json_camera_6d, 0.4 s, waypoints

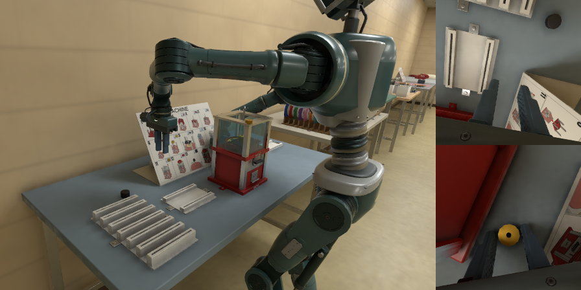R 9 93 1300, -9 99 -9, -100 -9 4, 33. L -197 13 997, -5 94 34, -77 -26 58, 26. Base. Camera 1255, 6 -94 -33
{"right": {"position": [0.009, 0.093, 1.300], "rotation": [-0.032, -0.097, -0.995, -0.995, -0.089, 0.041], "gripper": 0.033}, "left": {"position": [-0.197, 0.013, 0.997], "rotation": [-0.631, 0.236, -0.739, -0.774, -0.256, 0.579], "gripper": 0.026}, "base": [0.000, 0.000, 0.000]}

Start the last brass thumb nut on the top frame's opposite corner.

{"right": {"position": [0.009, 0.092, 1.300], "rotation": [-0.032, -0.097, -0.995, -0.995, -0.089, 0.041], "gripper": 0.001}, "left": {"position": [-0.197, 0.013, 0.997], "rotation": [-0.631, 0.236, -0.739, -0.774, -0.256, 0.579], "gripper": 0.026}, "base": [0.000, 0.000, 0.000]}
